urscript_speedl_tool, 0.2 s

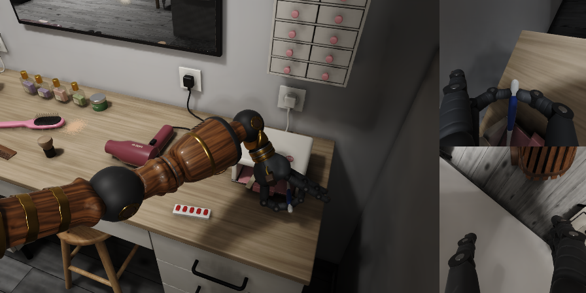R 40 766 -170, 0 100 0, -41 0 91, 126, tips 0 -75 145, 23 74 147, 0 74 147, -23 74 147. L 175 649 510, 47 76 -44, -86 51 -4, 6, tips 0 14 129, 23 -87 141, 0 -9 131, -23 -87 141. Camera 1492, 0 66 75, 100 0 0

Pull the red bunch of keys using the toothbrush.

speedl(in_tool([0.000, 0.000, 0.000, 0.00, 0.00, 0.00]), a=5) # right
rq_move(0) # right
set_thumb([0.000, 0.000, 0.000]) # right
set_index([0.000, 0.000, 0.000]) # right
set_middle([0.000, 0.000, 0.000]) # right
set_ring([0.000, 0.000, 0.000]) # right
speedl(in_tool([0.051, 0.028, 0.005, -0.14, 0.20, 0.31]), a=5) # left
rq_move(255) # left
set_thumb([0.000, 0.000, 0.000]) # left
set_index([0.000, 0.000, 0.000]) # left
set_middle([0.000, 0.000, 0.000]) # left
set_ring([0.000, 0.000, 0.000]) # left
